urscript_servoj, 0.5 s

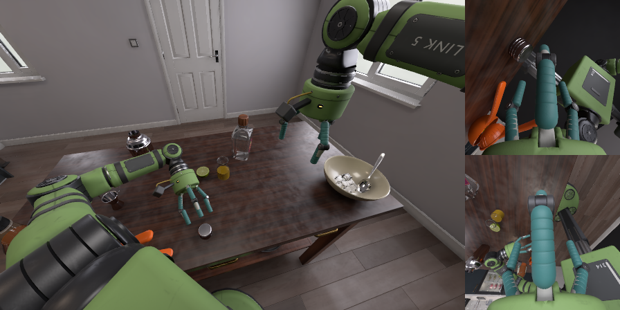R joints 121 2 -96 67 -59 98 -114, 466 43 305, 0 0 -100, 0 -100 0, 102. L joints -4 70 -9 107 131 -94 51, 267 248 80, -41 -80 -44, 67 -59 45, 74. Torso joints 790. Camera 122 43 545, 63 38 -67, 51 -86 0
servoj([2.1187, 0.0397, -1.6798, 1.1777, -1.0322, 1.7035, -1.9976]) # right
rq_move(0) # right
servoj([-0.0684, 1.2305, -0.1574, 1.8674, 2.2807, -1.6464, 0.8864]) # left
rq_move(69) # left
set_torso([0.790])

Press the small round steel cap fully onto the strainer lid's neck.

servoj([-0.0896, 1.1538, -0.2272, 1.8775, 2.1797, -1.5868, 0.8621]) # left
